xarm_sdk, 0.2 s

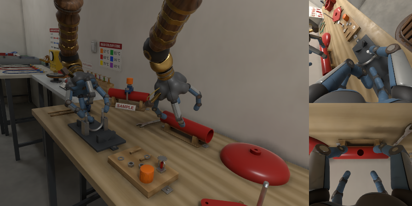R 779 -174 1003, 57 0 -82, 59 70 41, 110, tips 0 -65 179, 65 0 179, 0 64 179, -65 0 179. L 530 52 978, 3 -76 -65, -100 0 -5, 76, tips 0 51 180, -26 0 113, 0 -45 181, -60 0 179. Base. Camera 199 -593 1238, 69 67 -29, 71 -69 9
right.set_servo_cartesian([779.1, -173.7, 1003.3, 153.5, 23.8, 128.7])
right.set_gripper_position(477)
right.move_thumb(0.0, -64.9, 179.0)
right.move_index(64.8, 0.0, 179.2)
right.move_middle(0.0, 64.4, 178.8)
right.move_ring(-64.8, 0.0, 179.2)
left.set_servo_cartesian([530.5, 52.2, 978.2, -175.6, -49.3, -93.2])
left.set_gripper_position(332)
left.move_thumb(0.0, 50.6, 179.8)
left.move_index(-25.9, 0.0, 113.4)
left.move_middle(-0.1, -45.5, 181.2)
left.move_ring(-59.9, 0.0, 179.1)
base.move(0.0, 0.0, 0.0)

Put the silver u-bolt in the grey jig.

right.set_servo_cartesian([778.9, -173.7, 1003.4, 153.5, 23.8, 128.7])
right.set_gripper_position(478)
right.move_thumb(0.0, -64.6, 179.0)
right.move_index(65.2, 0.0, 179.3)
right.move_middle(0.0, 64.6, 179.0)
right.move_ring(-65.2, 0.0, 179.2)
left.set_servo_cartesian([530.1, 51.9, 978.4, -175.7, -49.3, -93.1])
left.set_gripper_position(414)
left.move_thumb(0.0, 63.5, 179.2)
left.move_index(-26.1, 0.0, 113.2)
left.move_middle(0.0, -54.4, 181.2)
left.move_ring(-60.5, 0.0, 178.8)
base.move(0.2, 0.1, 0.0)
